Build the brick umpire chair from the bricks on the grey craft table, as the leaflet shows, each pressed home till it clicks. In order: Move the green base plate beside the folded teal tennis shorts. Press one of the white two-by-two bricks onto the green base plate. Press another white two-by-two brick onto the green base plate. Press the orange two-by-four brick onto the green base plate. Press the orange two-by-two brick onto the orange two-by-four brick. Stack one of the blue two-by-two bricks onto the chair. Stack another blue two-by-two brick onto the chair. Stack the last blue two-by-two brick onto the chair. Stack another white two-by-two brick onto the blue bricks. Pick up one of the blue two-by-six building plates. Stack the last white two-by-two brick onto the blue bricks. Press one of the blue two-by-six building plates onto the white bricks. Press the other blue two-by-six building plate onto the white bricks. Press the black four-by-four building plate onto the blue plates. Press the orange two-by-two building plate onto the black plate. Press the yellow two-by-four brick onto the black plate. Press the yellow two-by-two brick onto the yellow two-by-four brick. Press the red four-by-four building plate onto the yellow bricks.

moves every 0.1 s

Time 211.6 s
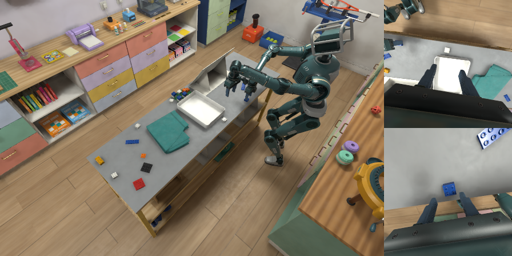C553 R616818573500600500563500578054e660746631 L563753514500600501427501432054e633719496

hold
R498505506
R496510511
R497510508
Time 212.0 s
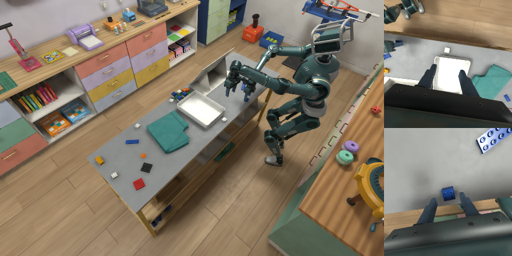C553 R615821576500600500563500578054e660747633 L563753514500600500426501432054e633719496

R500508503
R500511500
R500514500
R500511500
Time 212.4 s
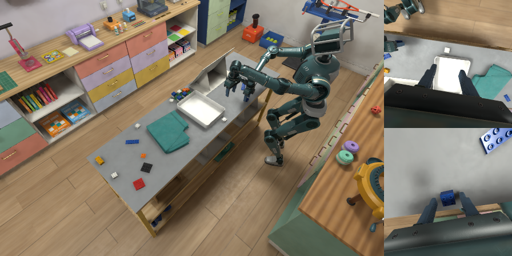C553 R615825576500600500563500578054e660750633 L563753514500600500427501432054e633719496

R500506500
hold
hold
R500500500500500500468
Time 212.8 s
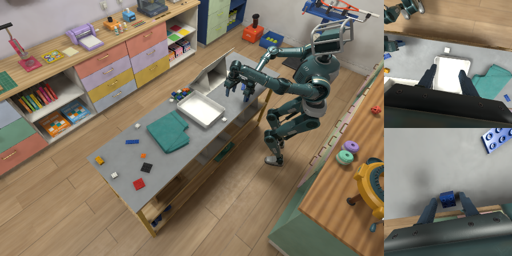C553 R615827576500600500563500578054e660751632 L563753514500600500427501432054e633719496

hold
hold
hold
hold
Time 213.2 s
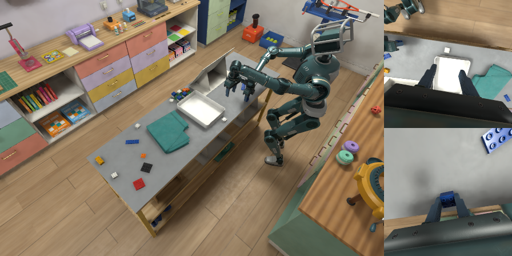C553 R615827576500600500563500578030e660751632 L563753514500600500427501432054e633719496

hold
hold
R500500500500500500491
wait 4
R500487500 L500515501
R500474500 L500531502
R500465500 L500544501
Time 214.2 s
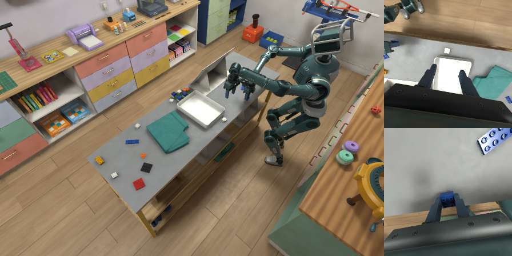C553 R615821576500600500563500578030e660748633 L563760515500600500427500432054e633722493

R500462500 L500552502
R500466500 L500558503e499522486
R500475500 L500560504e498522491
R500486500 L500562504e498525494
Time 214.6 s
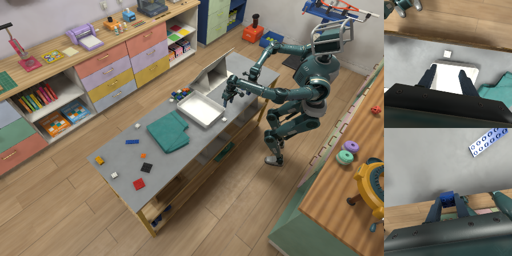C553 R615808576500600500563500578030e660740635 L563781515500600500426500432054e632732487

L500561503e497524498
R500500500 L500557502
L500550503
L500540503
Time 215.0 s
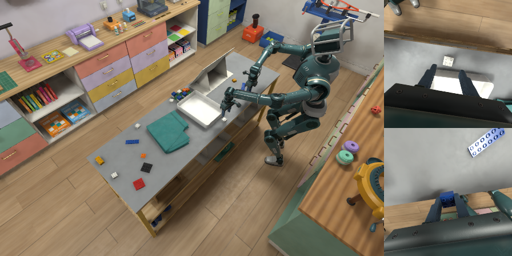C553 R615805576500600500563500578030e660740635 L563810517501600500426500432054e631743487

L500529502
L500515500
L500505500
hold
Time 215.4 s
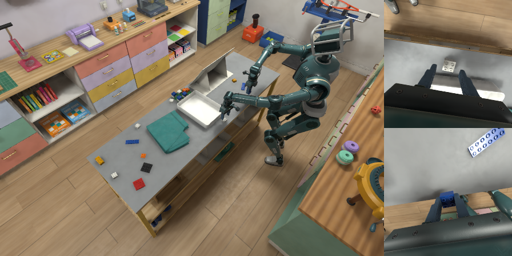C553 R615805576500600500563500578030e660740635 L563818517500600500426500432054e630747488

hold
hold
L499509498
L498517498
L499518499
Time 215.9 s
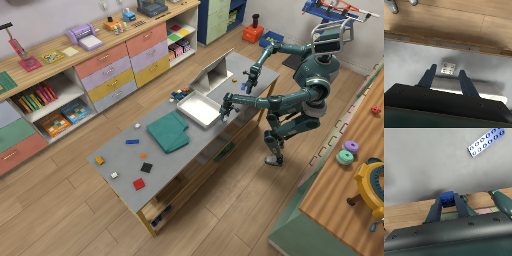C553 R615805576500600500563500578030e660740635 L563822517500600500426500432054e630749489

L500513500
L500508499
L500504500
L500502501
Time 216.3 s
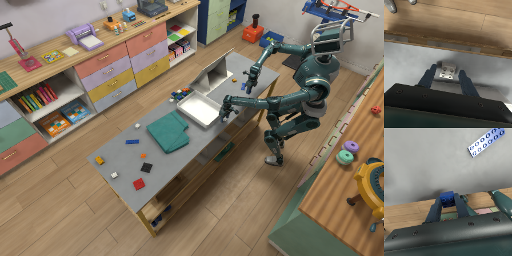C553 R615805576500600500563500578030e660740635 L563826517500600500426500432054e630751490

L500501500
hold
L500500500500499500468
L500500500
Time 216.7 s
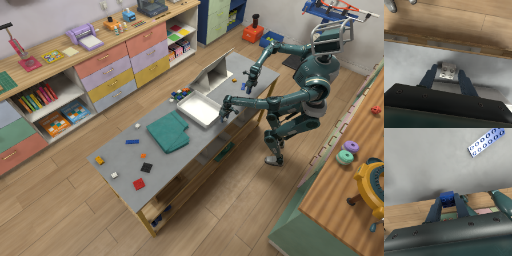C553 R615805576500600500563500578030e660740635 L563826517500600500427500432047e630751490

hold
hold
hold
hold
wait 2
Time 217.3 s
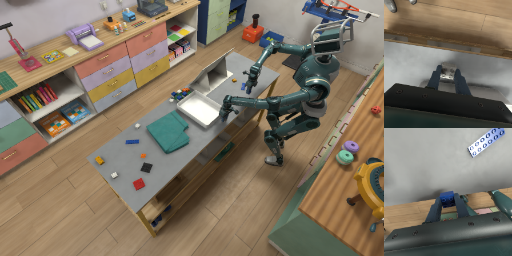C553 R615805576500600500563500578030e660740635 L563826517500600500427500432031e630751490

R507493507500506500500 L500492500500501500500
R516487515500513500500 L503483500500502500500
R525487525500519500500 L515473503500508500500e506480480
R532492533500523499500 L529466506501516500500e512473470
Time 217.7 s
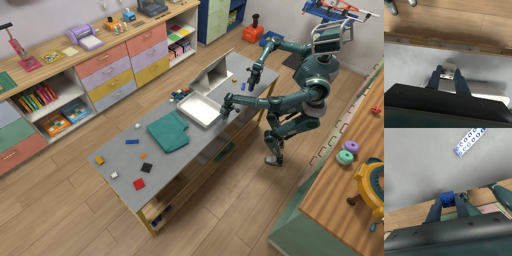C553 R621801582500600500576500566030e663735644 L565819517500600500423500436031e631747486

R537496538500526499500e520486545 L542466508500520500500
R539499539500527499500 L550472510500520499500
R540499540500527499500 L554476510500521499500
R539501539500526498500 L555479511500521499500
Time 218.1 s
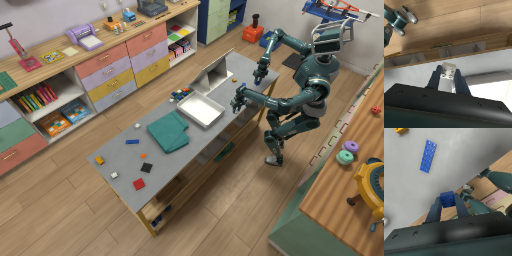C553 R635800597499600500594501535030e673730665 L583808521499600500409500459031e640738471

R536504536500525498500 L555479511500521499500
R532507532500523499500 L555479511500521499500
R523510523500518499500 L555480510500521499500
R515512515500513499500 L555480510500521499500e512493488
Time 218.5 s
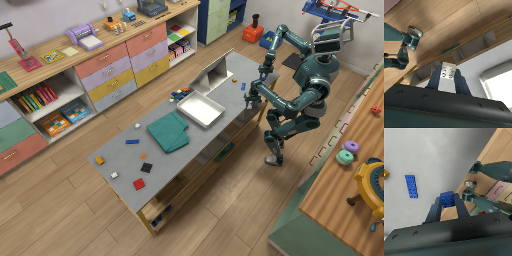C553 R651803613500600499600500497030e684731679 L610797528500600501400500494031e647736462

R508509508501507499500 L555480511500521499500e510491490
L554481511500520499500
L551484509500519499500
L546488508499518499500
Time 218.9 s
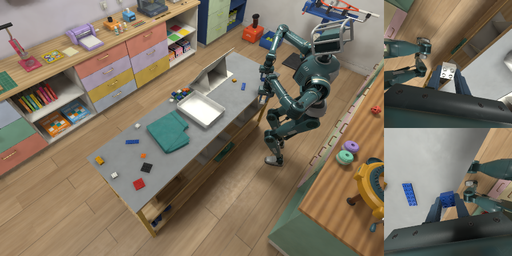C553 R653805616501600500600499491030e685731680 L633789533500600501403499524031e650733459

L536496507499514499500
L525503506500510499500
L514504503
L504501501500502500500
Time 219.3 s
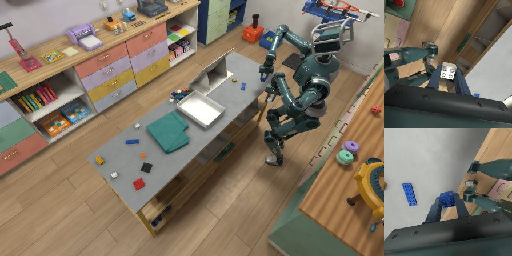C553 R653805616501600500600499491030e685731680 L644789535500600500408500539031e649732460

hold
L500500500
hold
B499498501
B497494503
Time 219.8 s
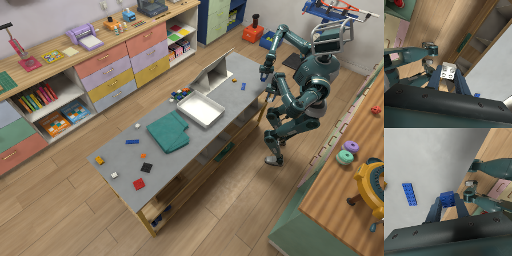C553 R653805616501600500600499491030e685731680 L645789536500600500408500540031e650732460

B494489505
B491485507
B490481509
B488478511
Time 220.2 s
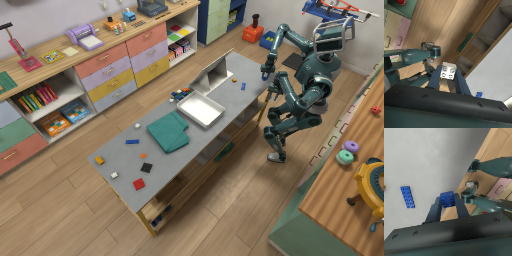C553 R657805619501600500600499493030e688731684 L651789539500600500407500538031e657732464

B486475513
B484472515
B483469516
B482467516
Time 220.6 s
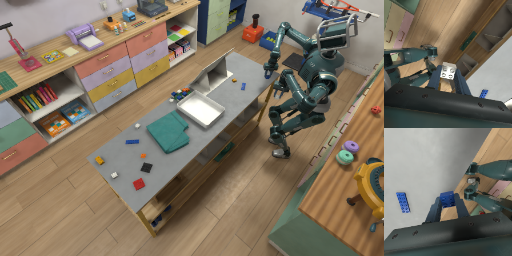C553 R664805624501600500600499497030e693731692 L660789544500600500406500534031e672732470

B482465517
B481464518
B480462519
B480462519
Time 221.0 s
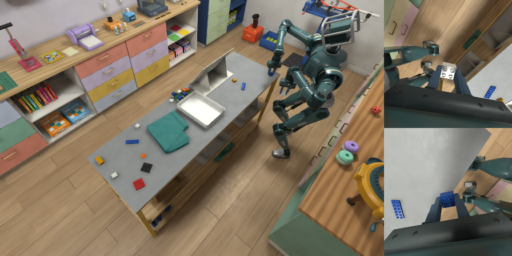C553 R674805635501600500600499503030e699731703 L676789554500600500404500528031e690732480

B480463519
B480464518
B481464518
B482466517
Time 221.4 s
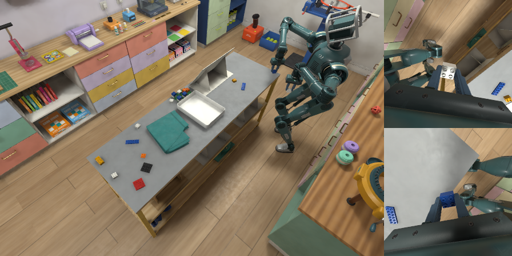C553 R682805643501600500600499508030e704731714 L688789563500600500403500524031e708732491

B483468516
B484471514
B486474513
B487477512
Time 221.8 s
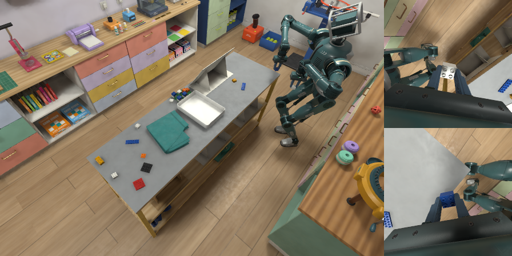C553 R690805653501600500599499514030e708731723 L700789573500600500402500518031e722732501

B489481510
B491485508
B494488506
B496492504
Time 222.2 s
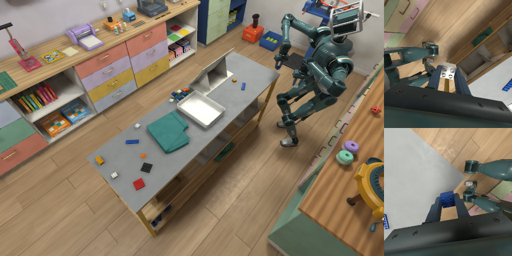C553 R694805658501600500599499516030e710731728 L706789578500600500401500516031e729732506

hold
hold
hold
hold
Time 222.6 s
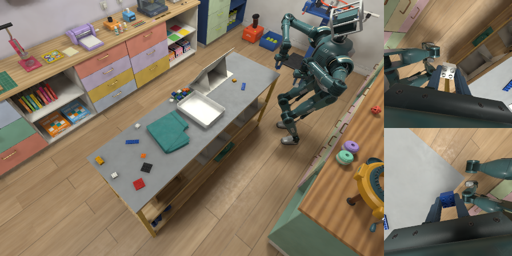C553 R694805658501600501599499517030e710731729 L707789578500600500401500516031e730732507

hold
B500499498
B499493491
B497485480
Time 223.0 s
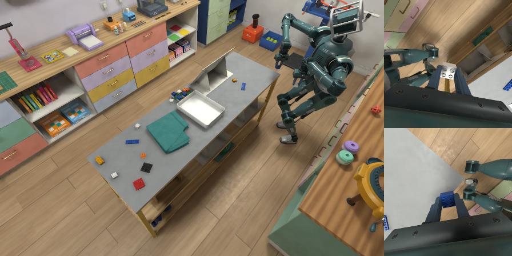C553 R695805660501600501599499515030e711731730 L706789580500600500401500517031e729732509

B496478469
B495473462
B495472460
B495473461
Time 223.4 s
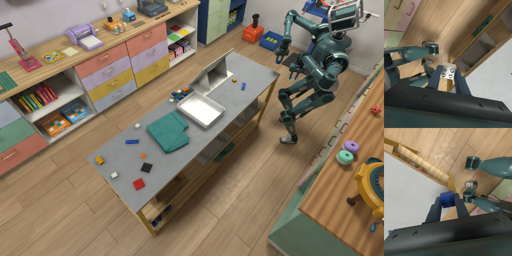C553 R701805681501600500600499504030e725731749 L704789600500600500404500527031e719732526

B496477467
B497483477
B498492489
hold
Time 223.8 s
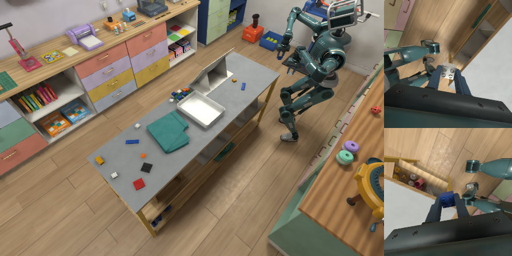C553 R707805694501600500600499497030e736731761 L704788614500600500406500534031e713732539

hold
hold
hold
hold
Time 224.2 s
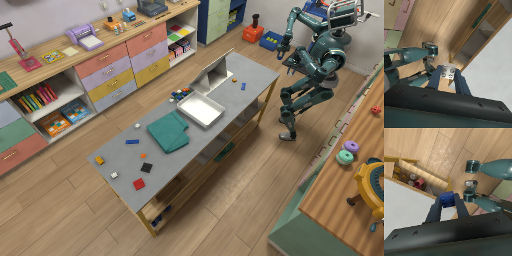C553 R707805694501600500600499497030e736731760 L704789613500600500406500534031e713732538

hold
B500500498
B501498491
B502494478
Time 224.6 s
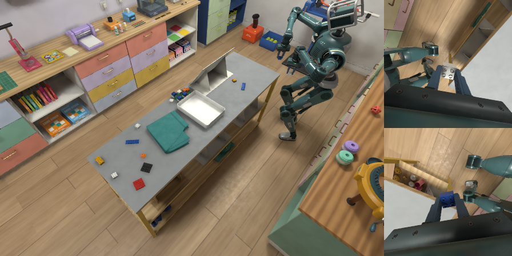C553 R708805695501600500600499496030e737731761 L704789614500600500406500535031e712732540

B502489464
B503486452
B504483443
B504481435
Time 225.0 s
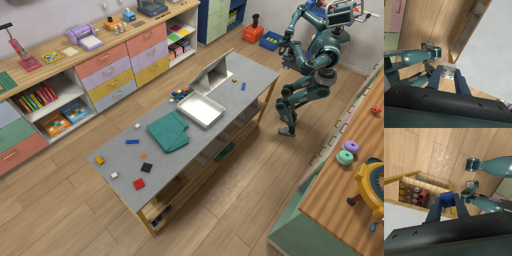C553 R717805715501600500598499480030e754731773 L700789636500600500414500550031e698732557

B504480429
B504480428
B504479427
B504480432
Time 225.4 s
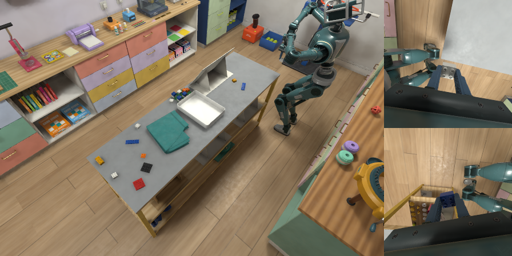C553 R734805739501600500591499458030e783731787 L700789666500600500427500568031e681732589

B504482438
B504485445
B503488455
B502491467
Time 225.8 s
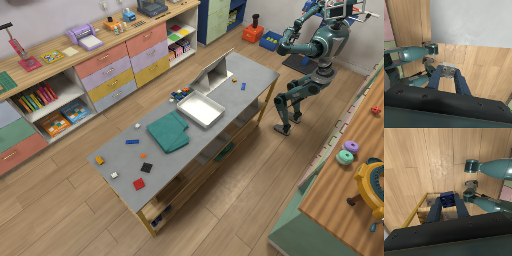C553 R749805753501600500583499445030e807731794 L704789687500600500439500579031e673732616

B501494481
hold
hold
B500500500
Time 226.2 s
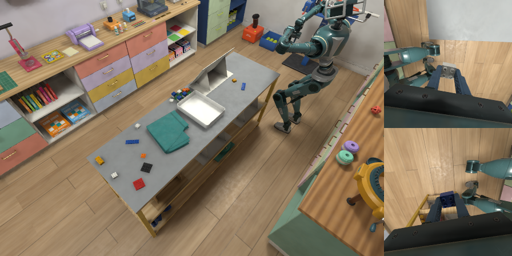C553 R752805754501600500582499443030e812731794 L705789689500600500440500580031e672732622

B502499500
B505497502
B509495506
B514493509
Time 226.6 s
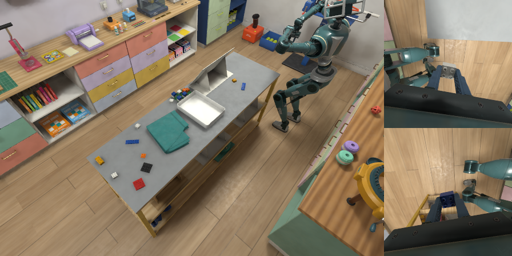C553 R750805757501600500583499444030e811731797 L704789691500600500439500579031e672732623

B518490512
B522488515
B526486518
B531485521
